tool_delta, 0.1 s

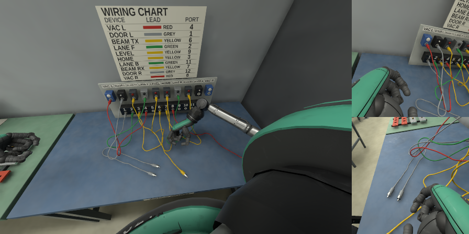R 17 489 285, -1 75 -67, -96 18 22, 11, tips 18 28 106, 18 66 108, 6 43 74, -10 41 66, -22 39 60. L -477 371 202, 75 65 15, 24 -5 -97, 11, tips 18 -28 106, 17 -65 108, 6 -43 74, -10 -40 66, -21 -39 60. Base. Head -28 45. Camera 595, 1 72 70, 100 -1 0

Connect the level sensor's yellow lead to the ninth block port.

R507500511513493477501t500501500i500500500m500500500r500500500l500500500 L500500500500500500501t500501501i500500500m500500500r500500499l500500500 B500500500 E501500
